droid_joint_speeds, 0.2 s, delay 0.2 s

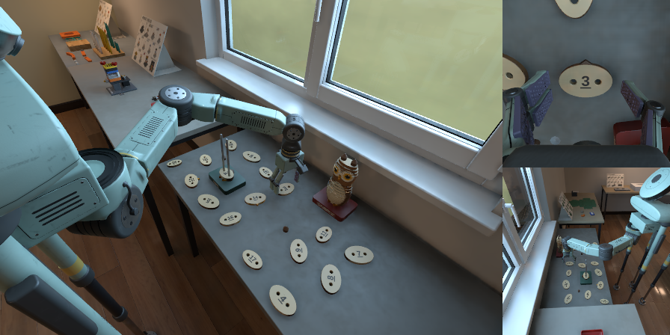R joints -37 99 101 93 81 79 52, 767 -83 33, 0 0 -100, 96 -29 0, 93. Torso joints 608. Base. Camera 186 -438 697, 55 51 -66, 68 -73 1

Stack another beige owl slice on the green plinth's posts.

[0.00, -0.01, 0.01, 0.01, 0.01, -0.01, -0.01, 0.40, 0.000, 0.000, 0.000, 0.00]
